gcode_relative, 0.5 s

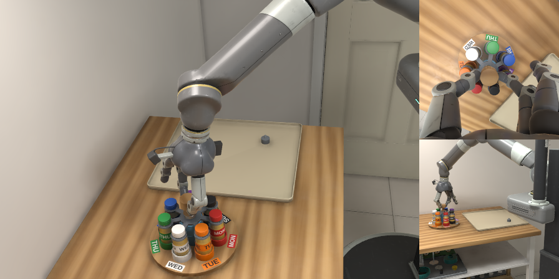R 739 249 146, 19 1 -98, 33 -94 5, 33, tips 0 -30 175, 30 94 176, 0 27 177, -30 103 174. Camera 649 1055 864, 3 -82 -57, -100 2 -8

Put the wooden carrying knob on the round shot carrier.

G91 G1 X0.0 Y0.8 Z2.4 A-0.2 B0.0 C-15.3 S18.8
